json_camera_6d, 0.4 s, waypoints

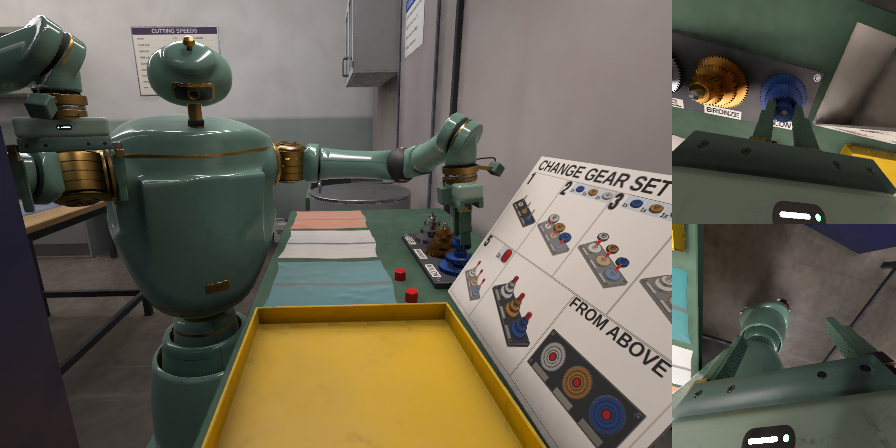R -400 -40 565, 1 97 26, -81 16 -56, 110. L 268 27 772, 12 96 26, 4 26 -96, 24. Base. Camera 322, -1 -97 -26
{"right": {"position": [-0.400, -0.040, 0.565], "rotation": [0.581, 0.204, -0.788, -0.814, 0.163, -0.558], "gripper": 0.110}, "left": {"position": [0.268, 0.027, 0.772], "rotation": [0.992, -0.126, 0.005, 0.038, 0.262, -0.964], "gripper": 0.024}, "base": [0.000, 0.000, 0.000]}

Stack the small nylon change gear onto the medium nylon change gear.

{"right": {"position": [-0.400, -0.040, 0.565], "rotation": [0.581, 0.204, -0.788, -0.814, 0.162, -0.558], "gripper": 0.110}, "left": {"position": [0.268, 0.037, 0.775], "rotation": [0.992, -0.127, 0.011, 0.045, 0.264, -0.963], "gripper": 0.014}, "base": [0.000, 0.000, -0.001]}
